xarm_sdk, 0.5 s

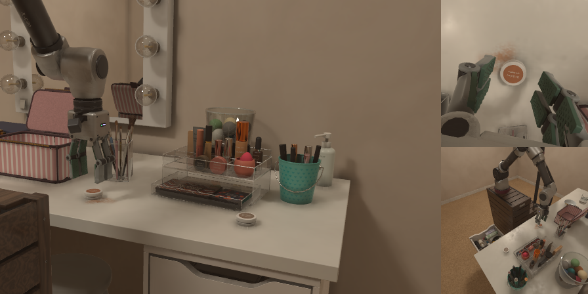R 278 514 65, 0 3 -100, -99 10 0, 62. Camera 866 -320 346, -30 93 -21, 95 32 5
arm.set_servo_cartesian([278.5, 513.9, 65.4, -179.9, 2.0, -95.8])
arm.set_gripper_position(471)

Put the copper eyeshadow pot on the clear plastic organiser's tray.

arm.set_servo_cartesian([281.1, 518.9, 31.9, -179.9, 2.0, -95.8])
